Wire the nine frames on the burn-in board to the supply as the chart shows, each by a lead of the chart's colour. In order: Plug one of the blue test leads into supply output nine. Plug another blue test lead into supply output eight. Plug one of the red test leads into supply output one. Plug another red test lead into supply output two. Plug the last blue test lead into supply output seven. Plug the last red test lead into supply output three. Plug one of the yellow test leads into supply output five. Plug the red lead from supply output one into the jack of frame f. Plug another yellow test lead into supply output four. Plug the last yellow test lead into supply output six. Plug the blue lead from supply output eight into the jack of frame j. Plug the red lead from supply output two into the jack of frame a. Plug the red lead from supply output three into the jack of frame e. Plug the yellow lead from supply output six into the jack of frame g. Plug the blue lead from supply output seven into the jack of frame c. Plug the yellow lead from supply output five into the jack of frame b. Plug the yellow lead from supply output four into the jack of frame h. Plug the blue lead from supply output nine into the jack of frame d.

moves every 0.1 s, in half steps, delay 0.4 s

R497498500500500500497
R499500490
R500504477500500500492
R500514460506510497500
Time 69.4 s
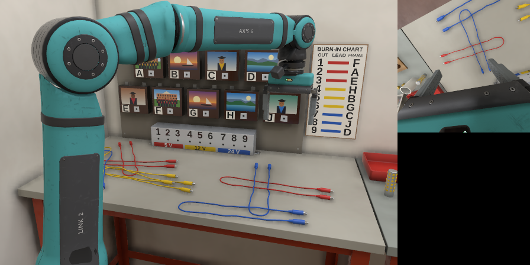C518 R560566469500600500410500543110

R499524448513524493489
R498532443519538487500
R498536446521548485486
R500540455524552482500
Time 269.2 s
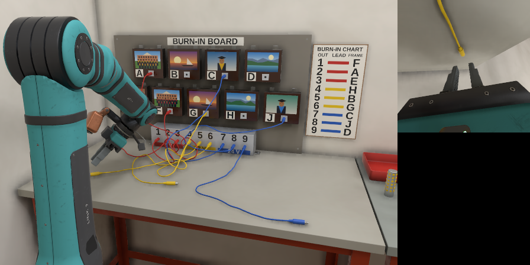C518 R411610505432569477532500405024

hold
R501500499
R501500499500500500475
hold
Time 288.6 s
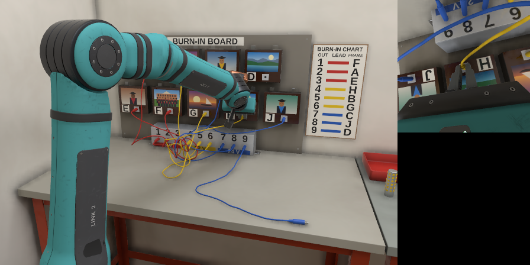C518 R541584553524557579404500529010

hold
hold
hold
R499490493
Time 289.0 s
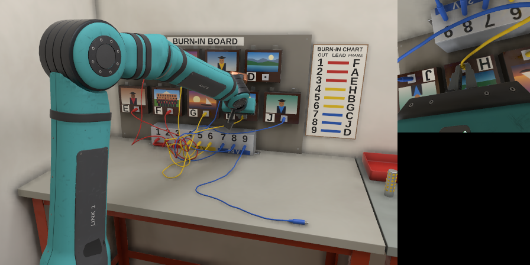C518 R541584553524556579404500529010

R500480483
R509464463500502500500
R523448438500508500500
R541438413497518500500
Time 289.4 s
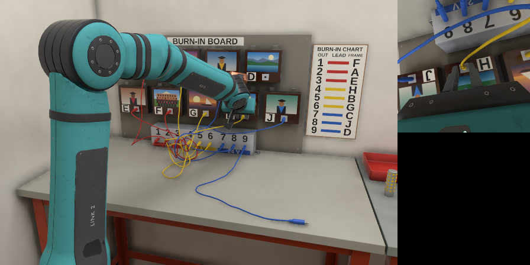C518 R540584553524556579404500529024

R552438393496532501500
R559444380496544501500
R559456372494550503500
R555470365494554503500
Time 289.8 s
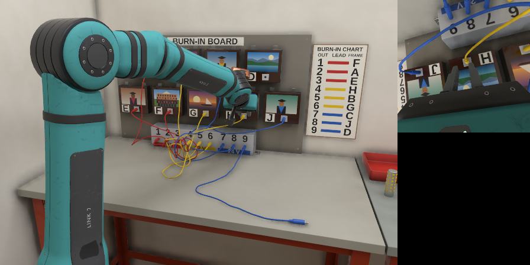C518 R542579547526556579405500531024

R548482358494556503500
R540496352494556503500
R534508349494558503500
R527518348494558503500
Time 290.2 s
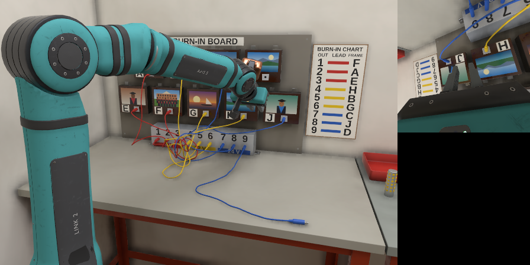C518 R551571529541558570414499551024

R521526347496558504500
R514534349496558504500
R510538347496558504500
R506544349496558504500
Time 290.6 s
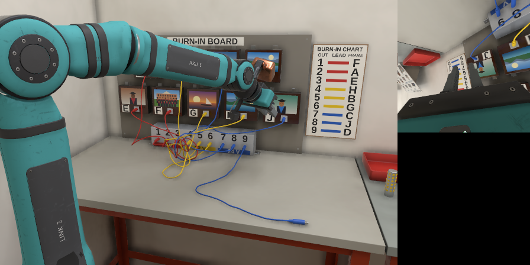C518 R558571506558561553433499574024

R504548350497556506500
R503554352497556506500
R500556354497556506500
R499560356497558506500
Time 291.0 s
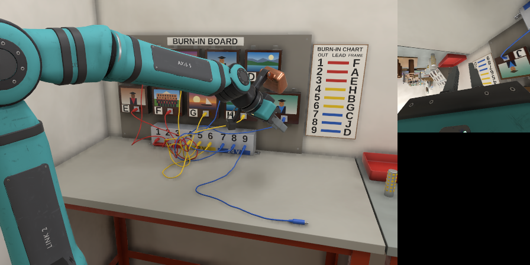C518 R560576483570564533458499591024

R499562356497558506500
R499568361499554507500
R500574368500548506500
R501576390499536504500
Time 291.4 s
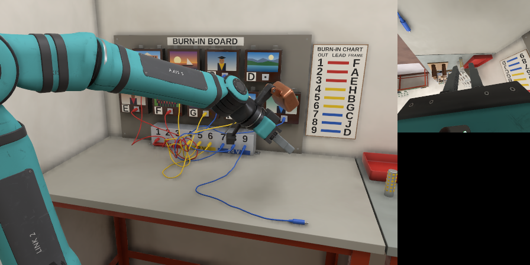C518 R561585460574566511487499599024

R501572418500524503500
R501562446499514501500
R499550470
R499534484
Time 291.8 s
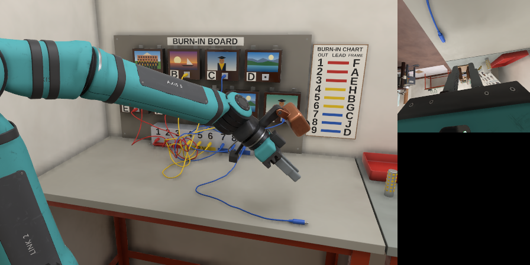C518 R561595439572569490515499599024

hold
R497508497
hold
R499500499
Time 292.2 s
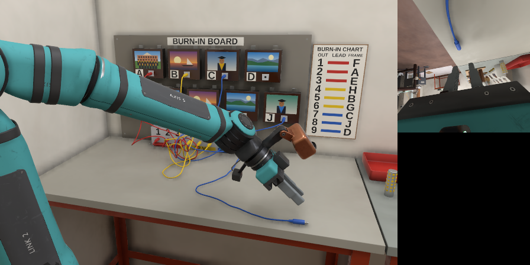C518 R561605430570569484523499597024

hold
hold
R499508499
R497520497
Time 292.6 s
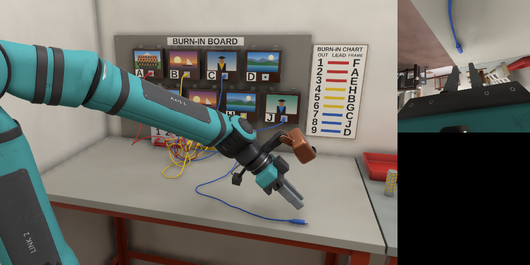C518 R561607430570569484523499597024

R497542497499500499500
R497556497
R496558499
R496548499499500499500
R497532497
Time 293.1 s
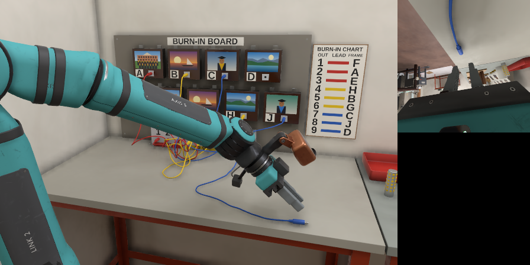C518 R561609430570569484523500597024

R499516499
hold
hold
hold
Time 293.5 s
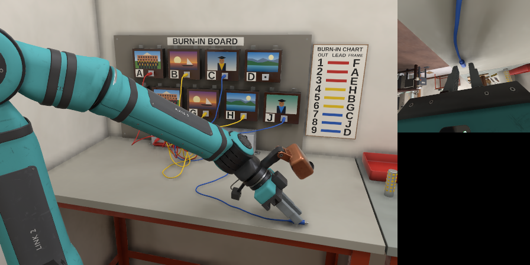C518 R561617429571568483523500597024

R499498499500500500476
hold
hold
hold
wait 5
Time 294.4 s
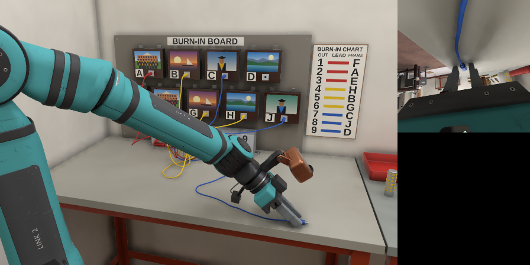C518 R561619429571568483523500597024

hold
R497484503
R498466510
R495436530501494499500
R495412552500486500500
R491394576501472501500
R491390593501460504500
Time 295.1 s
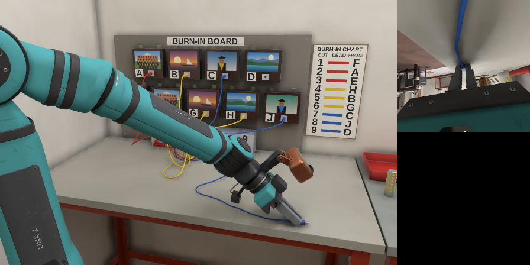C518 R561619429571568483523501597010

R490390605503452509500
R490392610501446510500
R490394616501444513500
R490396616500444514500
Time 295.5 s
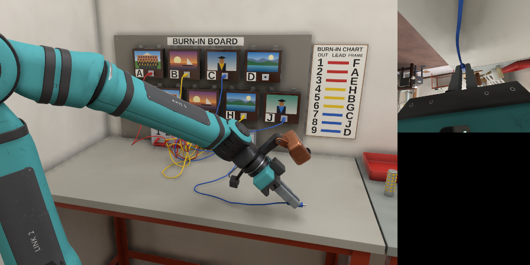C518 R560607436572568487517501598010

R490398619498444513500
R489400620498442510500
R489400620499442507500
R489400620501442504500
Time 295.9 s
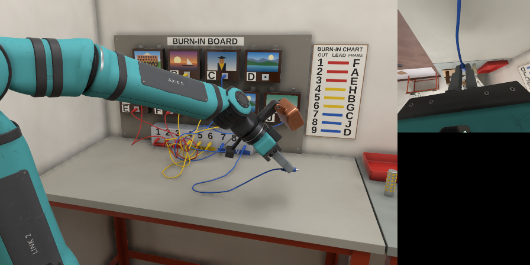C518 R559591453569572506491501600010

R490402622503442500500
R489400623506442497500
R490402624507442493500
R490404624509442492500
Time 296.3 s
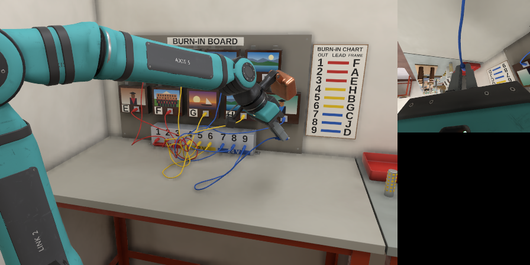C518 R558575472560576524461501592010

R492406629511442492500
R492410631514442492500
R493416633513442493500
R494422634513444493500
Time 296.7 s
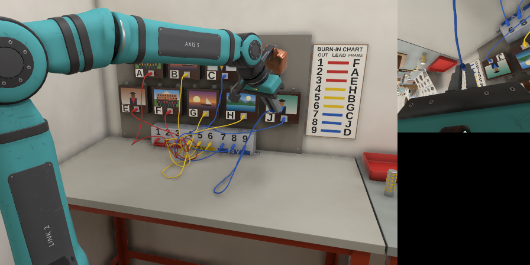C518 R556560491550576542435500576010

R499436636510452496500
R501450633507462499500
R503472617503476500500
R505490596503486500500
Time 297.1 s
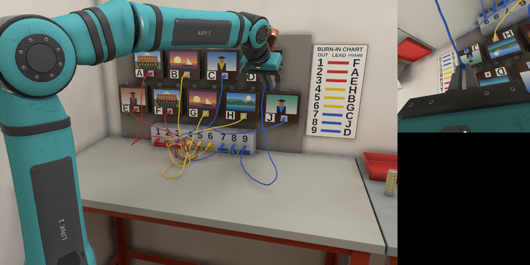C518 R555546511537571560415500552010

R504502567
R502508542
R501508524
R500504511
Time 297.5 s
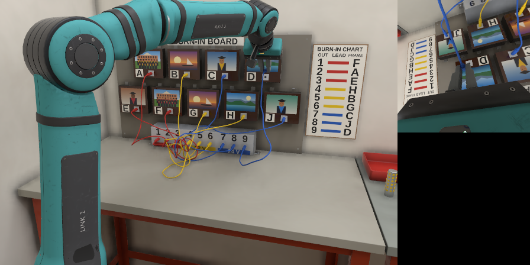C518 R555538532523568569405500532010

hold
hold
hold
R499498499
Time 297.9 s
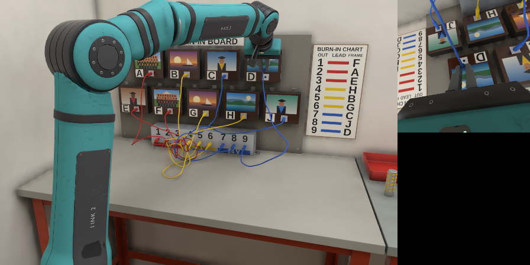C518 R556539541522568570404500529010

hold
hold
hold
hold
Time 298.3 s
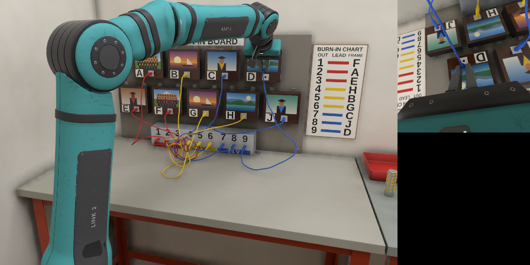C518 R556539542522568570404500529010

hold
hold
hold
hold
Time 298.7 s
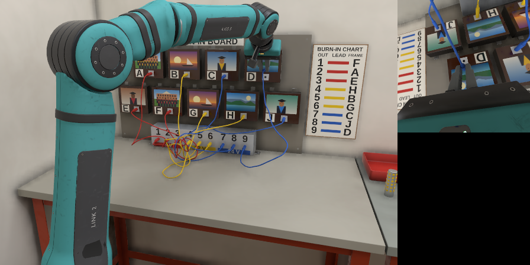C518 R556539542522568570404500529010

hold
hold
hold
hold
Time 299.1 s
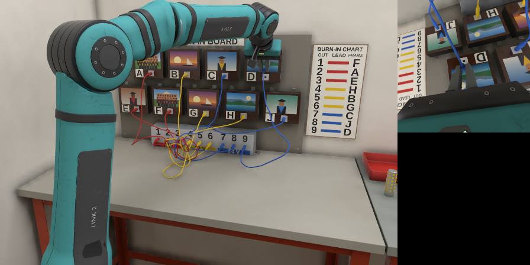C518 R556539542522568570404500529010

R497504500
R499514501
R500526506
R501534507
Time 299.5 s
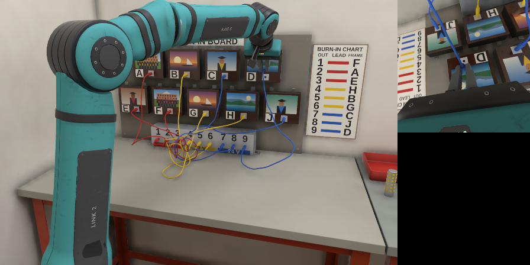C518 R556539542522568570404500529010

R503534511
R503528511
R504518513
R503510514497500500500
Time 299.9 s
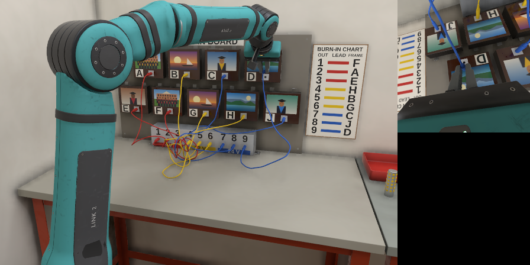C518 R557541542522568570404500529010

R501502513
R501498513
R503496514
R503496517
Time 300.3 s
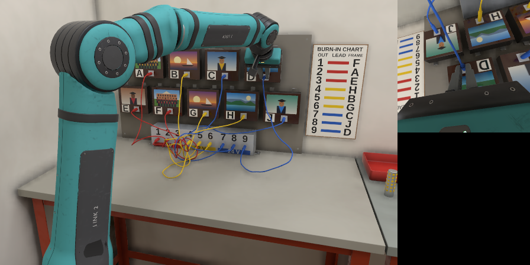C518 R557546544522568570404500529010

R505496520501500499500
R505496523
R505498520
R505498520
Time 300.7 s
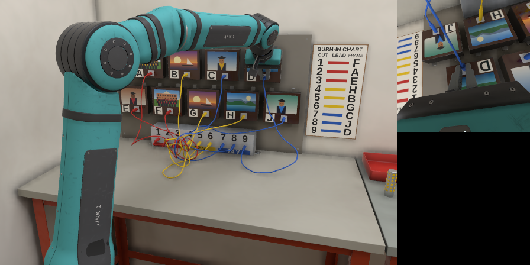C518 R558547546521569569404500529009

hold
hold
hold
hold
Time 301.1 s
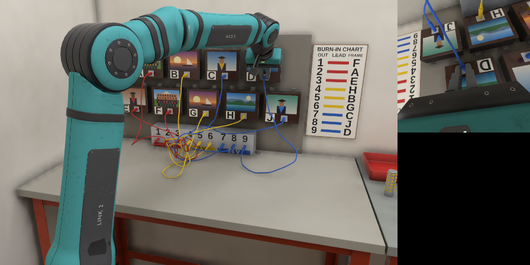C518 R559547548521570569404500529010

hold
R503498511
R501498504
R497498497
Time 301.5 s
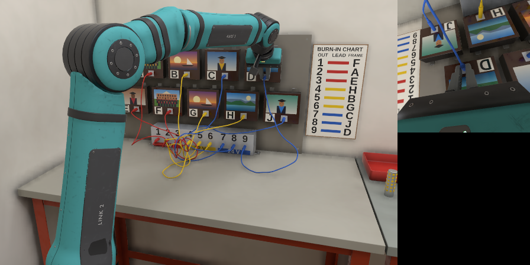C518 R559547548521570569404500529010

R499498496
hold
hold
R497498497500500500513
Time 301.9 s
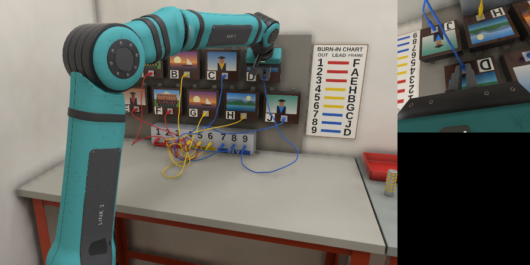C518 R559547548521570568404500529010

hold
hold
R497496497
R497494497
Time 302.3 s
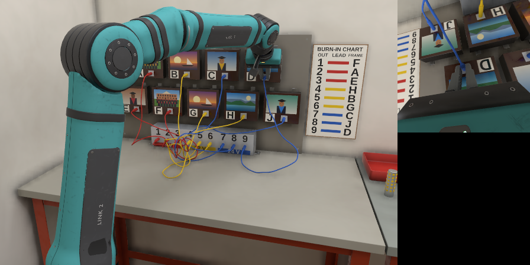C518 R559547548521568570404500529010

R493486490
R486476480
R468460461
R448450441
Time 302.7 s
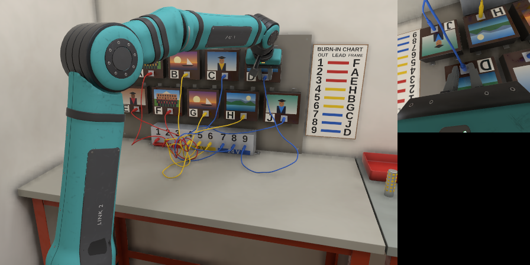C518 R559547548521569570404500529023

R427448426
R413452417500500500505
R406460416
R400468416500500500510
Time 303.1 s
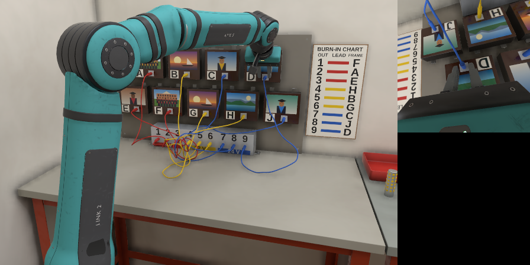C518 R557545546521569570404500529023

R398474415499500501500
R396476414496500501513
R399478417494500503500
R403478421494500503510
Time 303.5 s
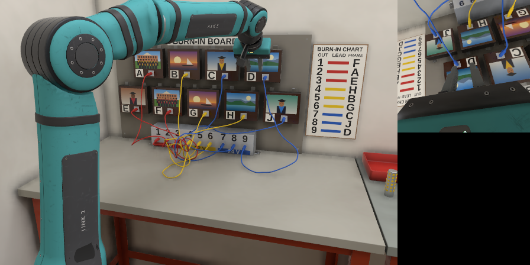C518 R545537534521568570404500529028

R416480431496500501500
R431482441497500500504
R452486457
R468488470
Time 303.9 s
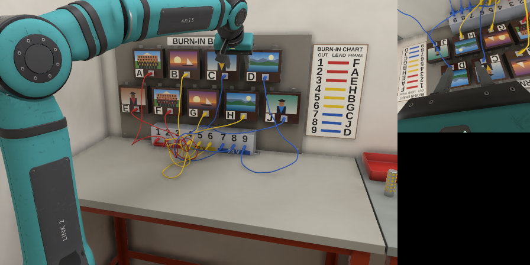C518 R529534521521569569404500529052

R480492483
R487494490
R494496494
hold
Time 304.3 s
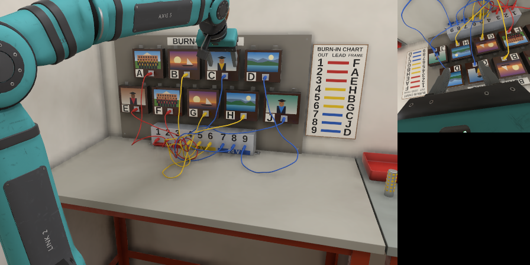C518 R518531511521570568404500529066

hold
hold
hold
hold
